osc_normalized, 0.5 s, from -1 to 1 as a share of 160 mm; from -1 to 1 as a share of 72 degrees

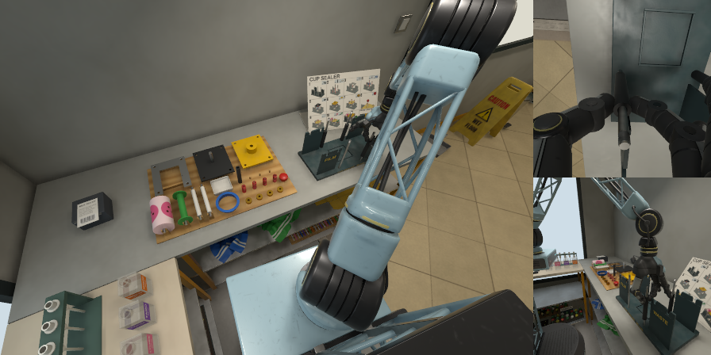R 572 -529 159, 3 -1 -100, 100 8 3, 12, tips 0 -19 175, 30 99 175, 0 16 177, -30 102 174. Base. Head -19 53. Camera 10 178 888, 57 -20 -80, -33 -94 0

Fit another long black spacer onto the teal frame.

[0.001, 0.000, -0.153, 0.000, 0.000, 0.000, 1.00, 0.000, 0.000, 0.000, 0.000, 0.000, 0.000, 0.000, 0.000, 0.000, 0.000, 0.000, 0.000, 0.000, 0.000, 0.000, 0.000, 0.000]
